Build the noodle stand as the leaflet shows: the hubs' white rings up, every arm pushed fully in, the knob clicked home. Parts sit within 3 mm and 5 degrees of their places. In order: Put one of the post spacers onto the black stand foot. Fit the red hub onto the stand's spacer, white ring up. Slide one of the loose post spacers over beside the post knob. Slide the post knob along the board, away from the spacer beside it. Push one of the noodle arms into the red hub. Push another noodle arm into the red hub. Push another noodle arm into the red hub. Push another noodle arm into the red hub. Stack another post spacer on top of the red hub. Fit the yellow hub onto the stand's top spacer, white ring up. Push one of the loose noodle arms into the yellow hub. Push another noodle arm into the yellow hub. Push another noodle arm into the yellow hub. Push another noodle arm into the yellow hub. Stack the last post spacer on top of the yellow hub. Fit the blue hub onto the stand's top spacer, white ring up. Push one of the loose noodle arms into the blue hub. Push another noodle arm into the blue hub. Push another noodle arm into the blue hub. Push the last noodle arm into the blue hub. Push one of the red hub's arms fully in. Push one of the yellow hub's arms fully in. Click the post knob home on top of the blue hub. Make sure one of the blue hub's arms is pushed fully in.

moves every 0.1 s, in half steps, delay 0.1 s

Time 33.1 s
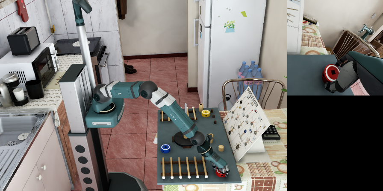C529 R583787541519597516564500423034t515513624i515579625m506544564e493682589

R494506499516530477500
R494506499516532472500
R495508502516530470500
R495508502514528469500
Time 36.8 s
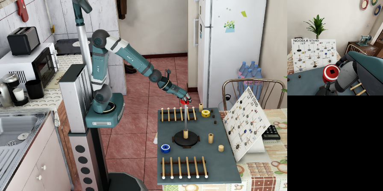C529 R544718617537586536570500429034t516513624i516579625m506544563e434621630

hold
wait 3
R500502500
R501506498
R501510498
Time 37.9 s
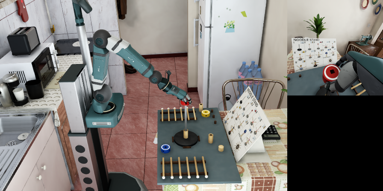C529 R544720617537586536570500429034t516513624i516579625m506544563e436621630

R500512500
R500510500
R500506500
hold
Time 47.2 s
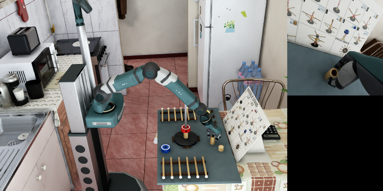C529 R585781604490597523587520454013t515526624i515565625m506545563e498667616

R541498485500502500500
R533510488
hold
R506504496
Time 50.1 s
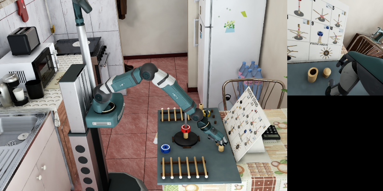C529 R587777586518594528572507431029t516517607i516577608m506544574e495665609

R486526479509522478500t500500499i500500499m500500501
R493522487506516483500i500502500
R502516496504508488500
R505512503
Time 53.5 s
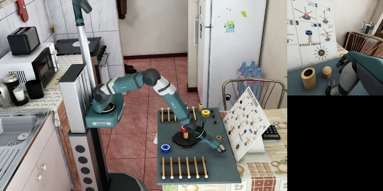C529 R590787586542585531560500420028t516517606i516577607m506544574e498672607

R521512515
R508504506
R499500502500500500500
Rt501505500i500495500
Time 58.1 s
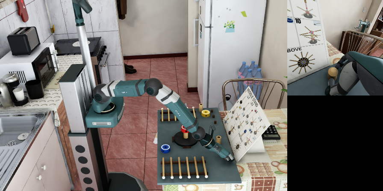C529 R598790568544585528554500416027t516515608i517571608m506544565e500684600

Rt501504497i500502499m500500506
Ri500499500m500500505
hold
R498500499m500500502
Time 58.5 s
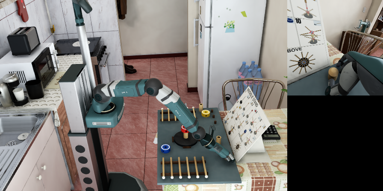C529 R599790568544585528554500416028t517517607i516577607m506543572e500684600

Rm500500501
R490494493500502500500
R474484480500506500500
R461472480503506504500
R454466497503502511500
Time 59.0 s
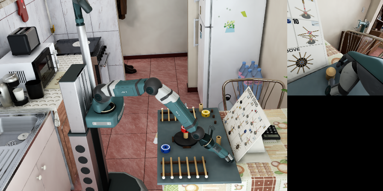C529 R597789567545585528553500415027t517517606i516576608m506543574e499682599

R458464533508496524500t501512500i502488500
R469468574513488536500
R477470605516480544500i502488500
R481472616514476548500i500495500
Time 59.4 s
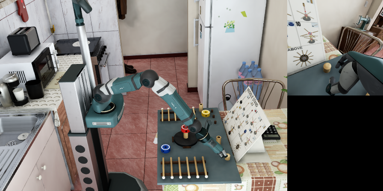C529 R587781573531589533553513416015t517525607i517568608m506543574e495670602

R479474620513476545500t500502500i500497500
R475480622509474539500t500499500i500499500
R474486624507474530500t500500498i501493497m500500499
R472494625504472522500t500500499i500499500m500500501
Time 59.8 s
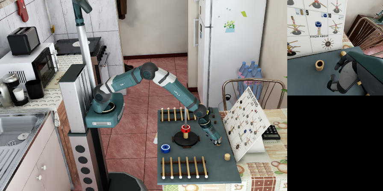C529 R580776597497590543559536428008t518530607i518563608m506543574e495664612

R469498626502472514500t500504499i500497499m500501500
R465504626500472509500t501509497i501494497m500500497
R461508624499472502500t500501501i500502501m500500501
R462512622499470497500m500500501
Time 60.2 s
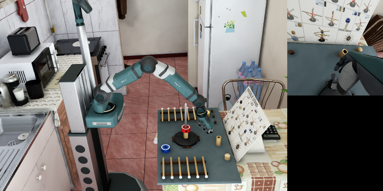C529 R572776623478588541568544441003t518533605i519558606m507544573e495660623

R460512621498470495500
R459514623499470493500
R459512623500470491500
R459510623500468491500
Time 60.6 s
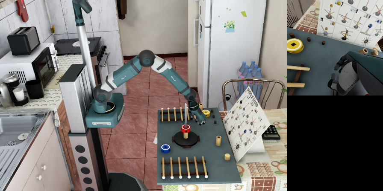C529 R564779647473590534580541457006t518532606i518562608m507544574e492656636

R457508622499468488500
R455506623501466485500
R453502618503468481500
R456500608505470478500
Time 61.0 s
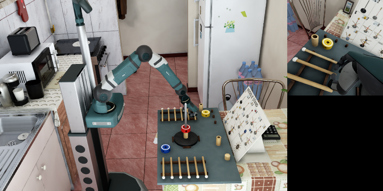C529 R554781672473592527592533478006t518532606i518562608m507544574e489653648

R464508583505478478500
R479524550505486487500
R490528524503494495500
hold
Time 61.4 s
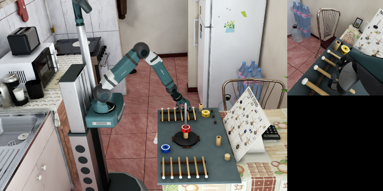C529 R547782688482595526598521494006t518532606i518562608m507544574e486653656

hold
hold
R499500502
hold
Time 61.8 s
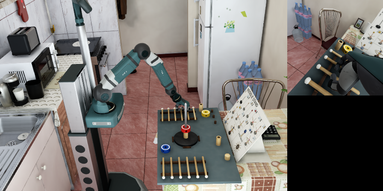C529 R547785690482595526598519495006t518532606i518562608m507544574e486654657

hold
R501500498
hold
R499506497
R495516497
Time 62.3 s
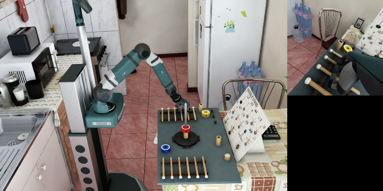C529 R547785690482595526598520495006t518532606i518562608m507544574e486654657

R494524499
R494522499
R496516500t500505500i500495500
R497514501
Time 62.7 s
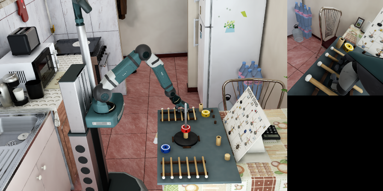C529 R546788690483595526598519495005t518532606i519560607m507544574e488656658

Ri500496501
Rt500499500
Rt501506496i501494496m500500499
Rt502515490i503486490m500500497
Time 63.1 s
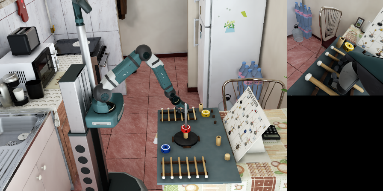C529 R546789689483595526598519495000t518534607i519555608m507543574e488657658

Rt503522486i505482486m500500497
Rt502520487m500500497
Rt503522486i505479485m500500497
Rm500500497
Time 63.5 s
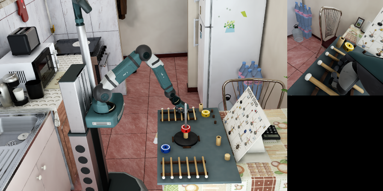C529 R546789689483595526598519495000t518536605i519555607m507543570e488657658

Rm500500497
Ri505480484m500500497
hold
Rm500500497
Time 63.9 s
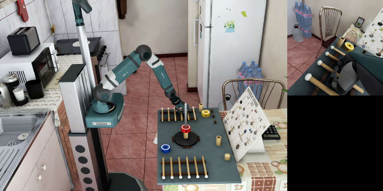C529 R546790690483595526598519495000t518536606i519554608m507543566e488657658

R501492503
R504472502
R501464503495502513500t502520487i505481485m500501498
R487476503490504533500t501516491i504484488
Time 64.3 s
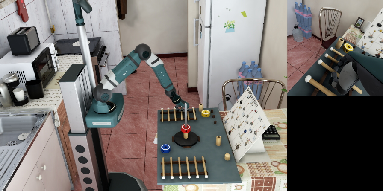C529 R546786690482595526598520495000t518537606i519554608m507543564e487655658

R480490503483504550500t501512494i503487491m500501498
R476500503479504559500t500509496i502490493m500501498
R477508502481504551500t501511494i503488491m500501499
R484520501487504534500t501514492i503486489m500501500
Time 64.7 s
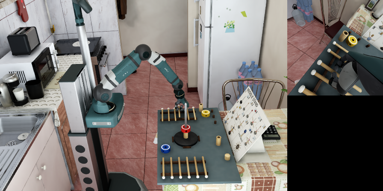C529 R541784690450585515585552487000t518536606i521554608m507545562e488656659

R491524500494496517500
R497522501496484507500t501509495i502490493
R500516500499478502500
R500512500500476500500
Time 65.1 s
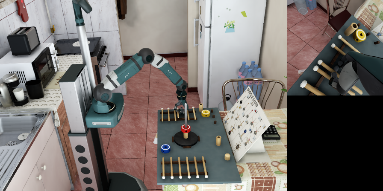C529 R539788690440580508579561489000t518536606i519554608m507546562e492663661

R500508500501480498500
R500506500t501511495i503489492m500500501
R502490496500500500500t501513494i503487490
R505466489499508502500t502516492i504485488
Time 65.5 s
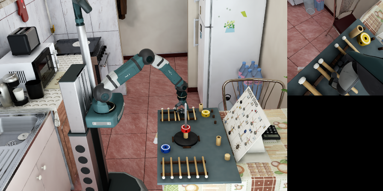C529 R539789689440580501580560498000t518536606i519554608m507546562e492665662

R520454465499522502500t502515493i504485489
R542458427499544502500t501511495i503489491m500500499
R559470398498562504500t501509496i503490492
R566474385498572504500
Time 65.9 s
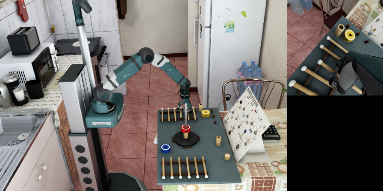C529 R543782682440580511578561484000t518536606i519554608m507546563e492661656

R567480384498574504500t501511495i503487491
R568484386498576504500t501514493i503485489m500500501
R568490389498578504500t502516491i504484487
R568494389496580503500t502518490i504482486
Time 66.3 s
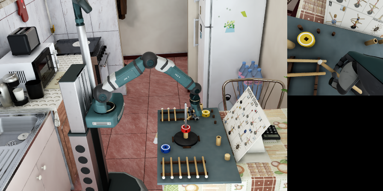C529 R560777656455578543553562442000t518536606i519554608m507546562e496662642

R567496388497578501500t502520488i504480483
R562496388498574499500t502521487i505479482
R554494391498568495500
R543494399497558492500
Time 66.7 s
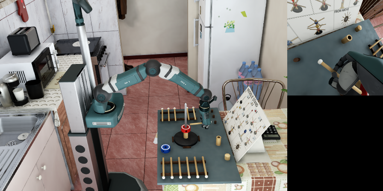C529 R576776633484579559513561422000t518536606i519554608m507546563e501669629

R523496420499544493500
R496502451498528495500
R485504477500514496500t502519489i505480484
Rt501515492i504483487m500500499
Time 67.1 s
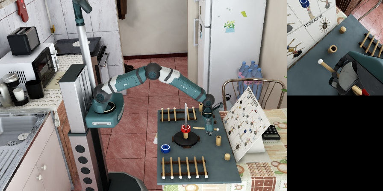C529 R579776619505580560493560420000t518536606i519554608m507546563e501671621

R498502499500502500500t501511495i503486490m500500498
R499502502t500508497i502489492
Rm499500500
Rm500500501
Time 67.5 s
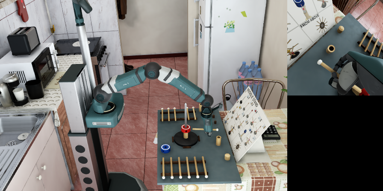C529 R579776618506580560492560421000t518536606i520554608m507546561e500669621

R500500500
hold
hold
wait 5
R499492502500506500500t502509496
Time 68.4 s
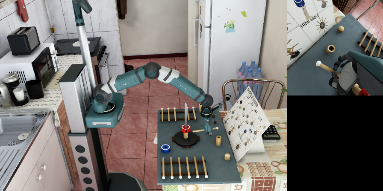C529 R579776618506580560492560421000t517536607i521554608m507546562e500669621

R496484503500512500500
R496480503500514500500
R498482504500514500500
R499490502
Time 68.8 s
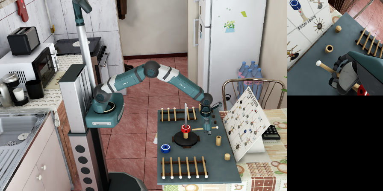C529 R578773619510580559487560421000t518536606i521554608m507546562e499667621

hold
hold
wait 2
R493500501
R487500500500498500500
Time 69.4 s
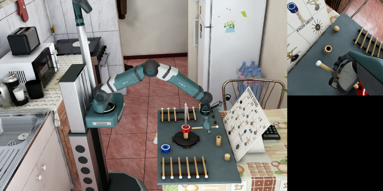C529 R578772619512580559484560422000t518536606i521554608m507546562e498666622

R484498501
R484500501t502509496i500489491
R489502499
R493502496500502500500
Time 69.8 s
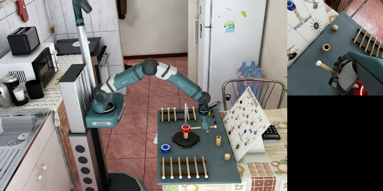C529 R575772619512580559485560422000t518536606i521554608m507546562e497664622

R493502496500504500500t503511495i502487490
R492500498t503514493i503485488
R489500499t503516492i504483487
R487500500t503518490i504482485
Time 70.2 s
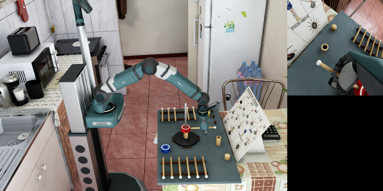C529 R575772618513580559484560422000t518536606i519554608m507546562e496663621

R486500502t503520489i505480483
R485500503t503521488i505479482
R485500503
R483500502i505479481
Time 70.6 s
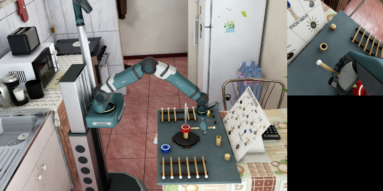C529 R573772618513580559484560422000t519536606i519554608m507546562e496662621

R484498501
R486498502
R487500503
R490500502
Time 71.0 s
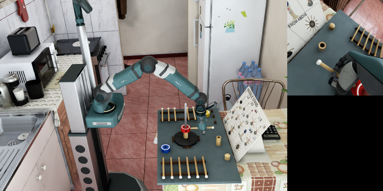C529 R572772618513580559484560422000t519536606i519554608m507546562e495660621

R497500501
R504500500
R507500499
R507500499
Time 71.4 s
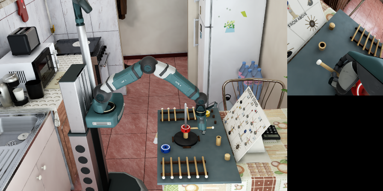C529 R572772618513580559484560422000t519537606i519554608m507546562e495661621

R505500498
hold
hold
hold
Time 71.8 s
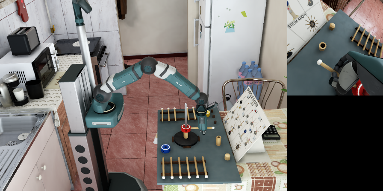C529 R572773618513580559483560422000t518537606i519554608m507546562e496662621

hold
R501500503500498500500
R495500504500494500500
R493500505
R490498502
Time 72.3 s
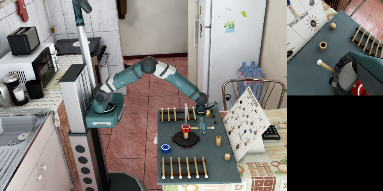C529 R572773619512580559486560421000t518537606i519554608m507546562e495661621

R487500500
R484500501
hold
R488500501501500503500
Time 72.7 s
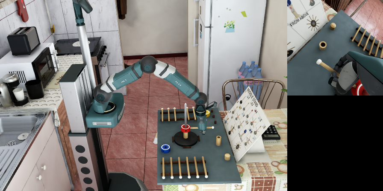C529 R571772619512580559486560421000t519537606i519554608m507546562e495660622

R496500500
R502500501
R506500501
R507500499t502519489i505479480
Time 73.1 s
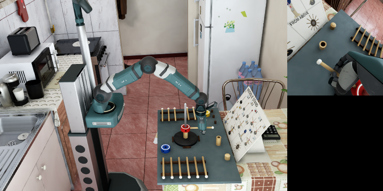C529 R571772619511580559486560421000t519537606i519554608m507546562e495661621

R506500501500500500500
hold
hold
hold
hold
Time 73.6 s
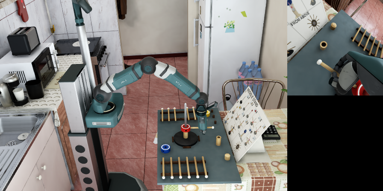C529 R572772619511580559486560421000t518537606i519554608m507546562e496662622

R509500500
R518500500500498500500
R528500499
R532500499
hold
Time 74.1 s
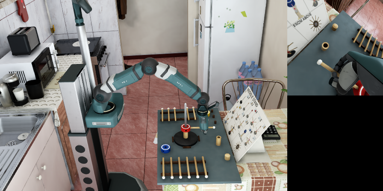C529 R574773619510580559486560421000t518537606i519554608m507546562e497664622

hold
Rt502516493i505481483
Rt501511495i504484486m500500499
Rt500507498i503487489
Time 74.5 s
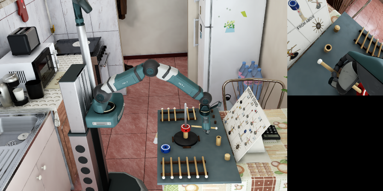C529 R577772619510580559486560421000t519537606i519554607m507546562e498666622

Rt500507498i503488490
Rm500500501
hold
hold
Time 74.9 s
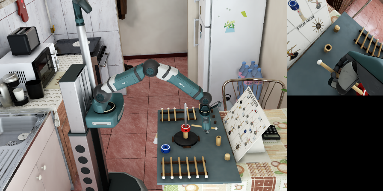C529 R577773619510580559486560421000t519535607i519554607m507546561e498666622

R499514497
R500526496
R500522496
hold
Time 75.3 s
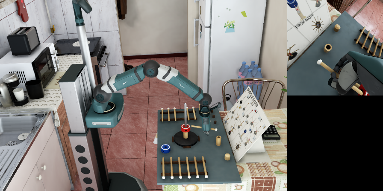C529 R577774619510580559486560421000t519535608i519554607m507546562e499667621

hold
hold
hold
R495502497
R487504495
